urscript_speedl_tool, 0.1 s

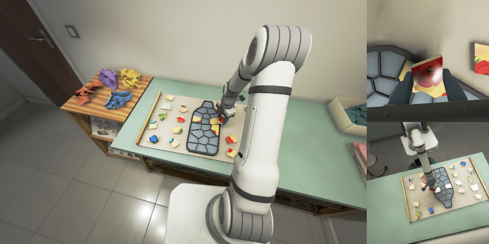R 228 664 542, 0 100 1, 42 0 -91, 46. Base. Camera 739, 0 79 62, 100 0 0

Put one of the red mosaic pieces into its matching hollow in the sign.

speedl(in_tool([-0.210, 0.076, 0.018, 0.00, 0.02, 0.38]), a=5)
rq_move(187)
set_base([0.000, 0.000, 0.00])
